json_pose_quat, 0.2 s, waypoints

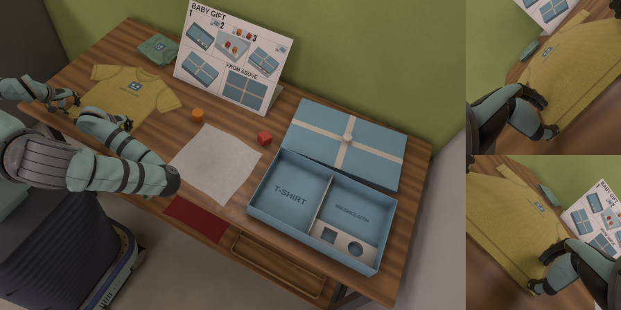R 374 -110 19, 0 0 -100, 100 -1 0, 37, tips 13 14 104, 18 64 105, 4 65 105. L 374 119 18, 0 0 -100, -100 1 0, 38, tips 12 -14 104, 18 -64 105, 4 -65 105. Base. Camera -109 -740 994, 51 21 -83, 47 -88 7
{"right": {"position": [0.374, -0.110, 0.019], "rotation": [0.001, -0.710, -0.704, 0.002], "gripper": 0.037, "thumb": [0.013, 0.014, 0.104], "index": [0.018, 0.064, 0.105], "middle": [0.004, 0.065, 0.105]}, "left": {"position": [0.374, 0.119, 0.018], "rotation": [0.000, -0.705, 0.709, -0.001], "gripper": 0.038, "thumb": [0.012, -0.014, 0.104], "index": [0.018, -0.064, 0.105], "middle": [0.004, -0.065, 0.105]}, "base": [0.000, 0.000, 0.000]}

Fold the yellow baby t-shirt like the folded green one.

{"right": {"position": [0.374, -0.110, 0.018], "rotation": [0.001, -0.710, -0.704, 0.001], "gripper": 0.038, "middle": [0.004, 0.064, 0.105]}, "left": {"position": [0.374, 0.119, 0.017], "rotation": [0.001, -0.705, 0.709, 0.000], "index": [0.018, -0.065, 0.105], "middle": [0.004, -0.064, 0.105]}}
